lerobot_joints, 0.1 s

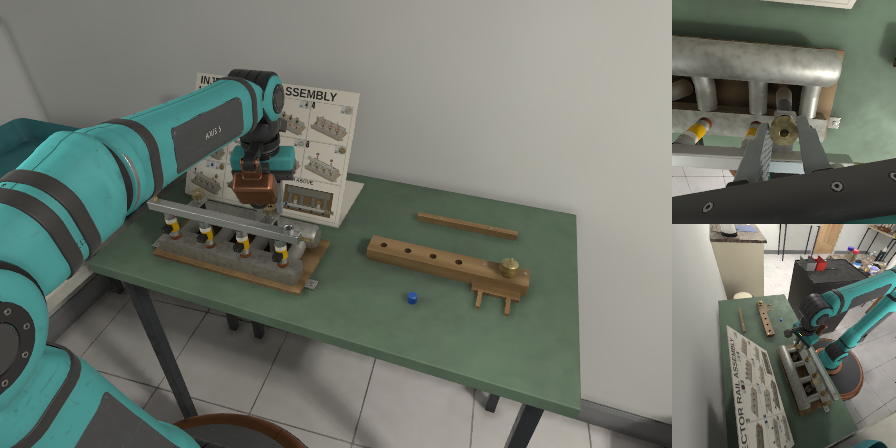R joints -35 -18 118 0 79 168, 398 235 140, 0 0 -100, 74 -68 0, 27. Camera 50 -420 671, 48 62 -62, 78 -63 -3
{"j1.pos": -35.0, "j2.pos": -17.8, "j3.pos": 118.3, "j4.pos": -0.2, "j5.pos": 79.3, "j6.pos": 167.6, "grip.pos": 24}

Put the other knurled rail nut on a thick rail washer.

{"j1.pos": -35.0, "j2.pos": -17.8, "j3.pos": 118.5, "j4.pos": -0.1, "j5.pos": 79.3, "j6.pos": 168.9, "grip.pos": 0}
